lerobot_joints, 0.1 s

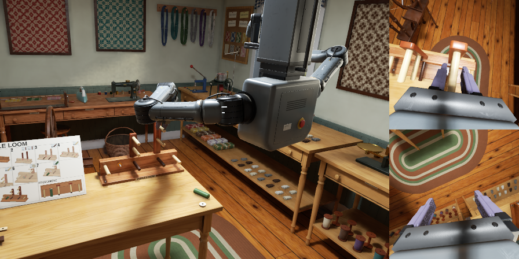R joints 7 123 -5 111 -70 32 -131, 383 -508 430, 14 5 -99, 91 -41 10, 94. L joints 79 38 -76 96 -71 -32 -53, 629 157 286, 56 -11 -82, -19 -98 0, 34. Torso joints 738. Base. Camera -722 1050 836, 72 -61 -33, -63 -78 6
{"right_j1.pos": 7.3, "right_j2.pos": 123.2, "right_j3.pos": -5.2, "right_j4.pos": 110.6, "right_j5.pos": -70.2, "right_j6.pos": 31.6, "right_j7.pos": -130.9, "right_grip.pos": 100, "left_j1.pos": 78.6, "left_j2.pos": 38.1, "left_j3.pos": -75.7, "left_j4.pos": 96.1, "left_j5.pos": -70.8, "left_j6.pos": -31.5, "left_j7.pos": -53.3, "left_grip.pos": 37, "t1.pos": 737.8, "forward.pos": 0.0, "left.pos": 0.0, "turn_left.pos": 0.0}

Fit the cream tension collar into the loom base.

{"right_j1.pos": 7.3, "right_j2.pos": 123.1, "right_j3.pos": -5.2, "right_j4.pos": 110.7, "right_j5.pos": -70.2, "right_j6.pos": 31.6, "right_j7.pos": -130.8, "right_grip.pos": 100, "left_j1.pos": 79.9, "left_j2.pos": 38.5, "left_j3.pos": -74.9, "left_j4.pos": 97.8, "left_j5.pos": -73.4, "left_j6.pos": -30.8, "left_j7.pos": -51.3, "left_grip.pos": 37, "t1.pos": 737.9, "forward.pos": 0.0, "left.pos": 0.0, "turn_left.pos": 0.0}
